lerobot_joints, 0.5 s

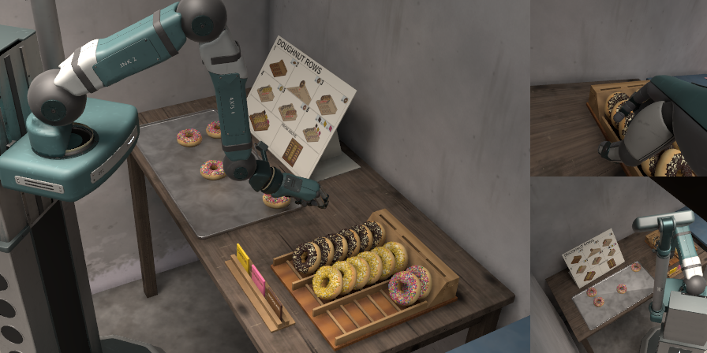R joints -24 55 120 -50 36, 549 254 900, 20 48 -85, 98 -8 18, 20, tips 15 22 124, 15 72 125, 6 43 74. Torso joints 753. Base. Camera 836 -1047 1903, -25 78 -57, 95 31 1
{"j1.pos": -24.1, "j2.pos": 55.1, "j3.pos": 119.6, "j4.pos": -49.8, "j5.pos": 36.5, "grip.pos": 21, "thumb_x.pos": 14.9, "thumb_y.pos": 22.1, "thumb_z.pos": 123.9, "index_x.pos": 15.3, "index_y.pos": 71.5, "index_z.pos": 125.3, "middle_x.pos": 6.2, "middle_y.pos": 43.4, "middle_z.pos": 73.6, "t1.pos": 752.8, "forward.pos": 0.0, "left.pos": 0.0, "turn_left.pos": 0.0}

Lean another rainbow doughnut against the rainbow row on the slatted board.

{"j1.pos": -37.4, "j2.pos": 52.5, "j3.pos": 125.4, "j4.pos": -49.0, "j5.pos": 27.5, "grip.pos": 21, "thumb_x.pos": 14.7, "thumb_y.pos": 22.2, "thumb_z.pos": 123.9, "index_x.pos": 15.2, "index_y.pos": 70.8, "index_z.pos": 125.2, "middle_x.pos": 6.1, "middle_y.pos": 43.5, "middle_z.pos": 73.9, "t1.pos": 752.8, "forward.pos": 0.0, "left.pos": 0.0, "turn_left.pos": 0.0}
